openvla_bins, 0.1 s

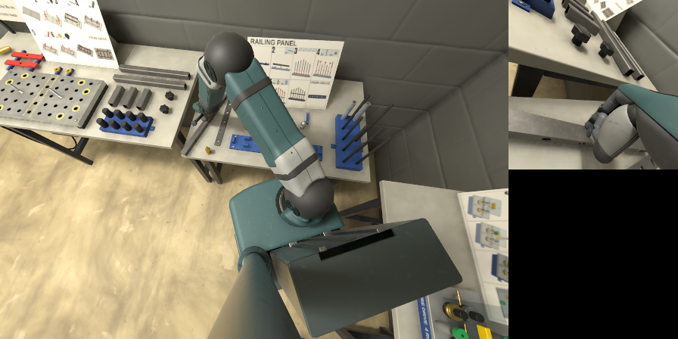R -253 -250 930, -2 37 93, -60 -75 28, 0, tips 21 44 80, 16 53 126, 6 44 75. Base. Camera 814, 0 -36 -93

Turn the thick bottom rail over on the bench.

129 128 126 128 128 128 0 128 128 128 128 127 128 128 128 128 128 128 128
